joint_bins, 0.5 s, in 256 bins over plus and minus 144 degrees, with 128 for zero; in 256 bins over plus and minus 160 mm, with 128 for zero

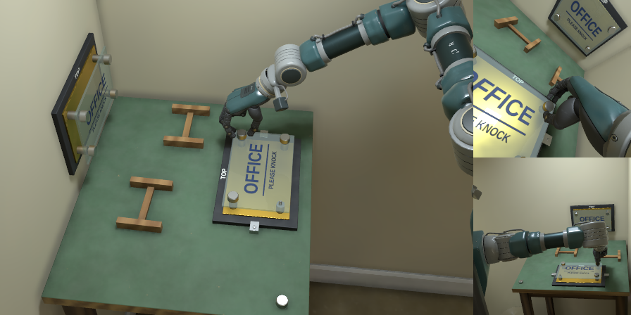R joints 65 105 -97 93 92 -22 4, 362 -599 912, -1 0 -100, 97 -26 -1, 27, tips 15 26 124, 24 67 125, 7 68 125, -10 41 65, -22 39 59. Torso joints 749. Base. Camera 597 399 1919, -15 -67 -73, -98 21 1

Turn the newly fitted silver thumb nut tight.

142 125 118 117 159 114 77 71 128 128 128 128 128 128 128 128 128 128 127 129 128 128 128 128 128 128 128
